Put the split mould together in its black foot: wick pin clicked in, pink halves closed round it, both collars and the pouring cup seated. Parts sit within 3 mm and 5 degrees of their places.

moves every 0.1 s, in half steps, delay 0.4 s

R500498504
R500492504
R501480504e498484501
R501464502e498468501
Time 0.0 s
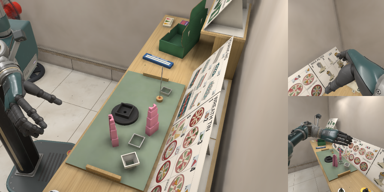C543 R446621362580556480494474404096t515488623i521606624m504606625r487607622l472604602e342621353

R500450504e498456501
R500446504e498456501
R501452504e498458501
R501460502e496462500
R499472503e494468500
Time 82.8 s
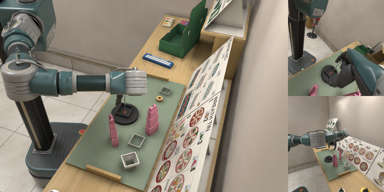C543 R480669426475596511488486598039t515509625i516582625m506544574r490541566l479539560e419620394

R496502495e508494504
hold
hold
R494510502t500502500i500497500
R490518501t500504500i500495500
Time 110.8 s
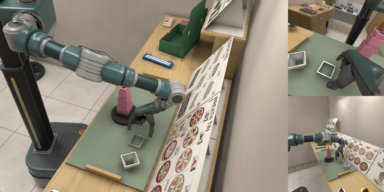C543 R502708417483592464408499540052t515501624i515592626m506544574r490540566l479539559e461634430

hold
R496508499t500505500i500496500
R494518495
R494522494t500505500i500496500
R494518495t500505500i500496500
R492516496t500505500i500496500
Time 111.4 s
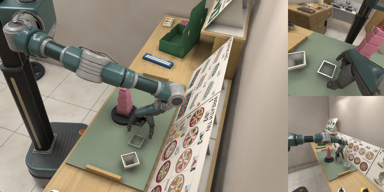C543 R502709417483592464409499541052t515501624i515592626m506544574r490540566l479539559e461635430

R495512497t500504500i500496500
R496506499t500504500i500496500
Rt500504500i500496500
Ri500496500
Rt500503500i500496500
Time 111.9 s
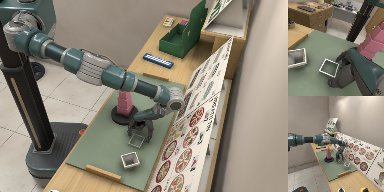C543 R501714415483592464409499541041t515508624i515586626m506544574r490540566l479539559e461639431

Rt500504500i500495500
Ri500495500
Rt500504500i500494500
Rt500505499i500494499
Rt501516498i502484497m500500498r500500498l500500498
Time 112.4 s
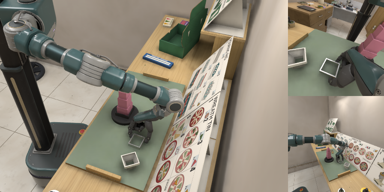C543 R501715415483592464409499541034t515513624i515580626m506544574r490540566l479539559e461639431

Rt502527494i503474493m500500497r500500497
Rt502529493i503473492m500500497r500500497l501500497
Rt502531493i503471492m500500497r500500497
Rm500500497r500500497l501501498
Rm500500497r500500497l500500498
R496488501m500500497r500500497l500500498
R497468503
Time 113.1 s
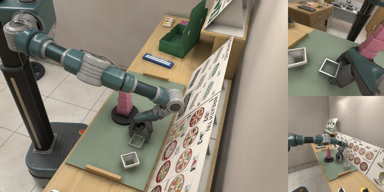C543 R501715415483592464409499541029t515515624i515575625m506544571r490540563l479539557e461639431

R497442505m500500497r500501497l500501498
R495422510
R492406515498498501500
R490398520t501530493m500501498r500501499l500501499
R488394527500496500500e486434488
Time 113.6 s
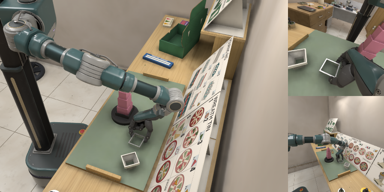C543 R501713415483592464409499541029t515515624i514575625m506544567r490540559l479540554e461638430

R488394529e488424502
R484398535498496501500i505471492r499501499e492418513
R480402544e490418520
R475412558e488424521
R472422570501498502500e486434521
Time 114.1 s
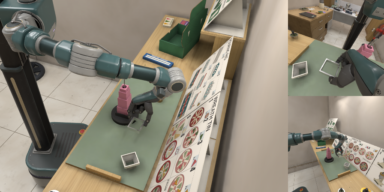C543 R500690419484592463408499539029t515516624i514575625m506545563r490541557l478541552e457622424

R469434579501496502500e488446521
R467440586500496500500e490454520
R463456589e494464521
R461478590500498500500
R471512572
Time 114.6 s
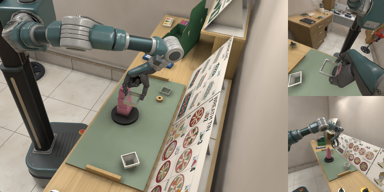C543 R495667431485591462407499536029t514516624i515575625m506545563r490542556l478542551e453601428

R484542541501498502500
R493558513
R496554501
R496536501
Rt504530493r500501499l500500499e507516496
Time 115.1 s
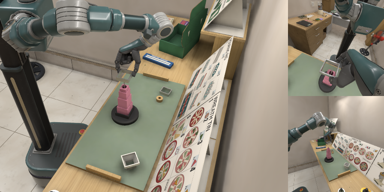C543 R488659452486591462406500533029t514516624i515575625m506545563r490542556l478542551e451592433

hold
hold
hold
R499506503497504499500
R499516504493508498500
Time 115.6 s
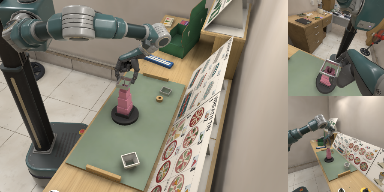C543 R487670453485591462406499533029t514516624i515575625m506545563r490542556l478542551e454598433

R499534504
R499550503e514544491
R498560501500502500500e515552487
R498560501
R497544503
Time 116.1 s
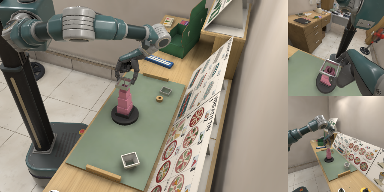C543 R487671454485591460407500536029t515516624i515575625m506545563r490543555l478542551e454598433

R497532503
R497530503
R496538501e510532499
R498542501e508542493
R498544501e509542495
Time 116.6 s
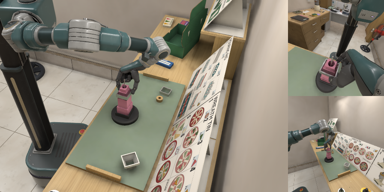C543 R487684453484590460407500537029t515516624i515575625m506545563r490543555l478542551e457608431

R499536503
R497526503
R497514503
hold
hold
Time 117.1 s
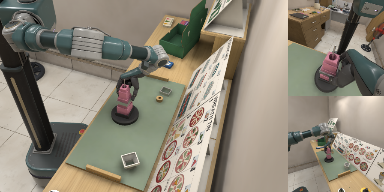C543 R487694453484590460407501537029t515516624i515575625m506545563r490543555l478542551e459615431

Rt502523495i502478495
Rt501508499i501492499
Rt500499500i500501500
Rt500499500i500501500
Rt500499500i500502500
Rt500498500i500502500
Rt500495500i500505500m500500502r500499501l500499501
Rt500491500i500510500m500499505r500497503l501497503
R498498501t500490500i500512500m500500506r500499505l500499504
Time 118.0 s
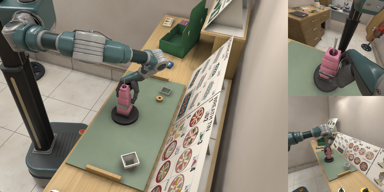C543 R487698453484590460407501537033t515513624i515578625m506545563r490543555l478542551e460617431

Rm500500506r500499504l501499503
Rm500500506r500500507l501500505
Rm500499505
Rl500500504
Rr500500502l500500502
R499496504
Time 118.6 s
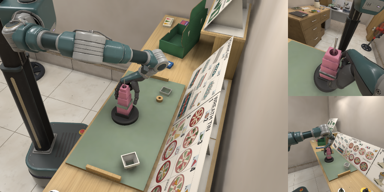C543 R487698453484590460407501537050t515503624i515591625m506544569r490541560l478540554e460617431

R502478512
R505460522500496500500
R510456530500486500500
R510466532500474500500
R514484529500466500500
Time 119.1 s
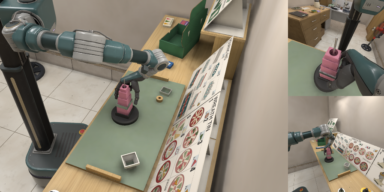C543 R487698454484590460407501537051t515501624i515591625m506543574r490540566l478539559e460617431

R512500524500462500500
R510508520500460500500
R510510520500460500500
R512508519502460499500
R512508519502460499500
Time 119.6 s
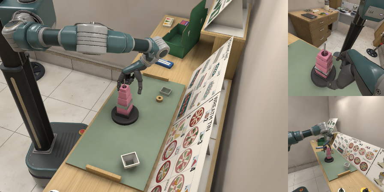C543 R491690460492590458402501519051t515501624i515591625m506543574r490540566l478539559e462613437

R510508520500460500500
R510508520500460500500
R513508521500460500500
R512508519502460499500e505494523
R512508519502460499500
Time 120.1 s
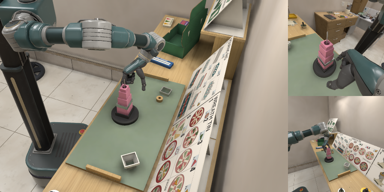C543 R495693464507591459401501484051t515501624i515591625m506543574r490540566l478539559e465613443

R512508517500460500500
R512508519501460502500
R512508519501460502500
R512508519500462500500
R512508517500462500500
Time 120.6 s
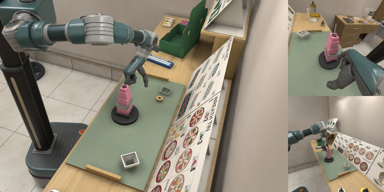C543 R500695469521591465413501451051t515501624i515591625m506543574r490540566l478539559e466612449

R512508517500460500500
R514508517500460500500
R514508517500460500500
R517508514501460502500
R518508511501460502500
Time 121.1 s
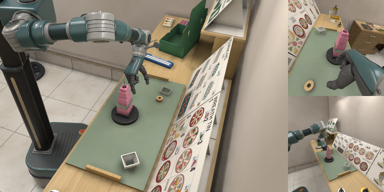C543 R504697474530592474435500424051t515501624i515591625m506543574r490540566l478539559e467611452

R518508509501460502500e498510482
R519508507500462500500e498516473
R519508507500462500500e497518470
R521508506500460500500e496520468
R521508508500460500500
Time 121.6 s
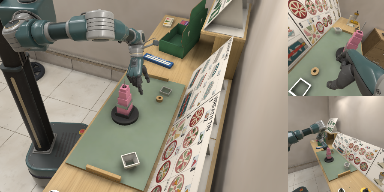C543 R509700477536592486465500406051t515501624i515591625m506543574r490540566l478539559e467610453

R523508505500460500500e493510473
R523508507500460500500e494522466
R523508505500460500500
R522508503500460500500
R521508506500460500500e490506474
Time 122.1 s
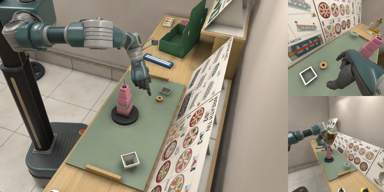C543 R515702479538593500499500400051t515501624i515591625m506543574r490540566l478539559e466614446

R521508508500460500500e488522464
R523508507500460500500e488524464
R523508505500462500500
R523508505498462501500
R523508507498460501500
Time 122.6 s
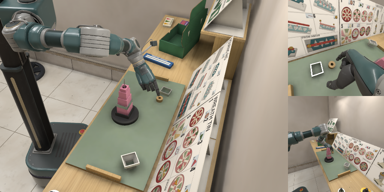C543 R521705480535593512534500406051t515501624i515591625m506543574r490540566l478539559e463617439

R523508507500460500500e486520469
R523508505500460500500e485526467
R522508503500462500500
R523504505500464500500
R517504507500470500500
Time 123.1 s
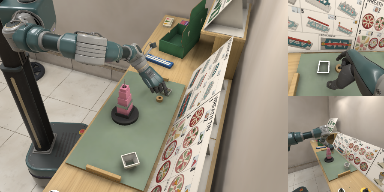C543 R527707482527594522564500424051t515501624i515591625m506543574r490540566l478539559e461620432

R512504505499478498500
R505502503
R501500502500496500500
hold
hold
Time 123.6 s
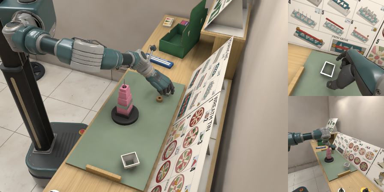C543 R532709483518594529585500447051t515501624i515591625m506543574r490540566l478539559e458623427

R499508504t500503500i500497500
R501518508t500505500i500495500
R501524510t500505500i500495500
R501520510t500505500i500495500
R501516508t500505500i500495500
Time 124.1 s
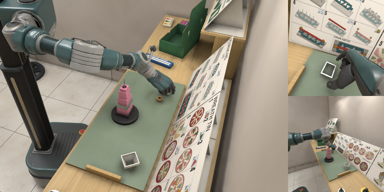C543 R533710483517594530586500449051t515501624i515591625m506543574r490540566l478539559e458623426

R500512506t500504500i500495500
R499508504t500504500i500495500
Rt500504500i500495500
Rt500504500i500495500
Rt500504500i500495500
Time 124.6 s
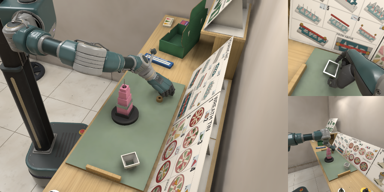C543 R534715485517594530586500449039t515509624i515583625m506543574r490540566l478539559e460627428

R498498501t500504500i500495500
Rt500504500i500495500
Rt500505499i500495499
Rt501516498i501485497m500500498r500500498l501500498
Rt502526494i503475493m500500497r500500497
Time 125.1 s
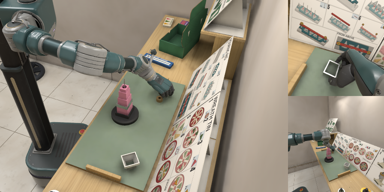C543 R534716485517594530586500449031t515514624i515576626m506543574r490540566l478539559e460627429

Rt502529493i503473492m500500497l501500497
Rt502530493i504471492m500500497r500500497
Rt502529493m500500497r500500497l501500498
R498496501m500500497r500500497l500500498
R496478501500502500500i503471491m500500497r500500497l500500498
R494454500500504500500
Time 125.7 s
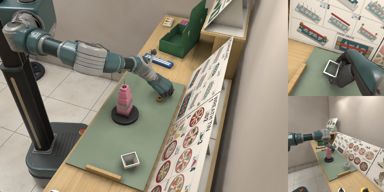C543 R534716485517594530586500449027t515517624i515574625m506543571r490540564l479539557e460627429

R483434493500512500500m500500497r500501497l500501498
R469428482500524500500
R459430475500532500500m500500497l500501498e482458483
R453436471500538500500m500501498r500501498e480456483
R452440469500540500500
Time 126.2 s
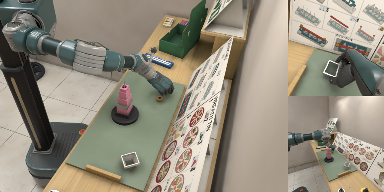C543 R534712485518594530586500448027t515516624i516574625m507544567r490540560l479539554e459625428

R452442469498540501500m500501499r499501499l500501499
R453442471498540501500
R451442471500540500500
R450440470500540500500
R452440469499540503500
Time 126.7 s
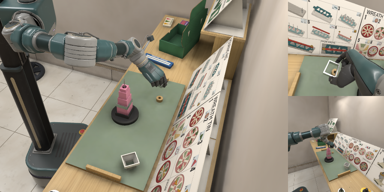C543 R524695478526593524568500427028t515516624i516574625m507544563r490542556l478541552e454614423

R453440471499540503500
R453442471500540500500
R453442471500540500500
R453440471500542500500
R453442471498542501500e482470497
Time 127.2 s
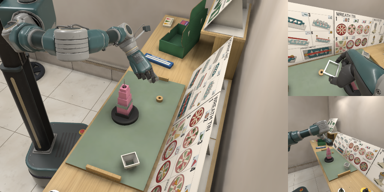C543 R512679470533593514540500408028t515516624i516574625m506545563r490542556l478542551e449607420

R452446469498540501500e480470496
R447456466498540501500e473460496
R444466463500540500500e469462495
R439478461500540500500e465460494
R441494460500538500500e469476489
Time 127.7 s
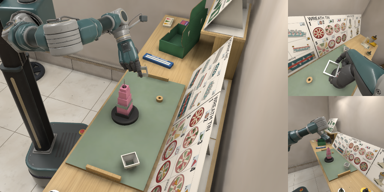C543 R501665462536593502506500400028t515516624i516574625m506545563r490542556l478542551e445600418

R457526472498528501500e488496489
R477556486499514503500
R491562497
R496550501500502500500t504530492i503472491r500501500
R497526503
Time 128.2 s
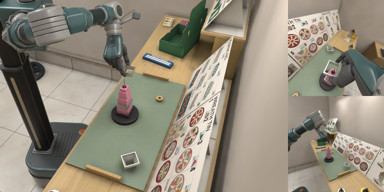C543 R487657452535593490472500404028t515516624i516574625m506545563r490542556l478542551e437591417

hold
hold
hold
R497510503497496499500t501529493
R495522506497494497500
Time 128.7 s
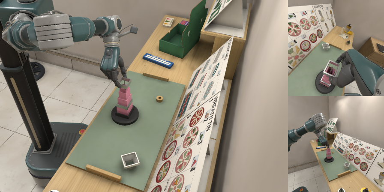C543 R484670450533593487465500406028t516516624i514574625m506545563r490543556l478542551e440595416

R495532506497496497500
R497536503
R498532501
R498530501
R499530503
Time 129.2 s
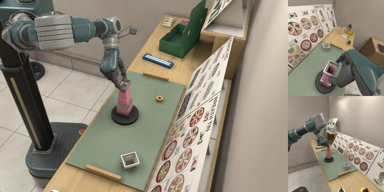C543 R483672450535593487468499405028t517516624i514574625m506545563r490543556l478542551e441596417

R497536503t500529492i505471491
R499532503
R498526501e508506506
Re504500505
R497504503
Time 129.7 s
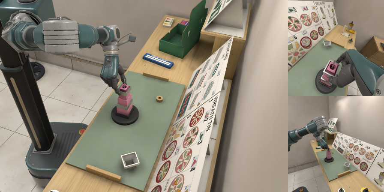C543 R483680450535592486468498405028t516516624i514574625m506545563r490543556l478542551e444600418

hold
hold
Rt501522496i502478495
Rt500508499i500492499
Rt500499500i500501500
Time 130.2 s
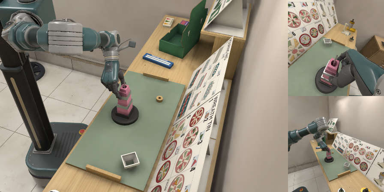C543 R483685450536592486468498405028t515517624i516574625m506545563r490543556l478542551e446602419

Rt500499500i500501500
Rt500498500i501501500
Rt500498500i501502500
Rt500495500i500505500m500500502r500499501l500499501
Rt499491500i499510500m500499506r500498504
Rt500488500i499514500m500498507l501498505
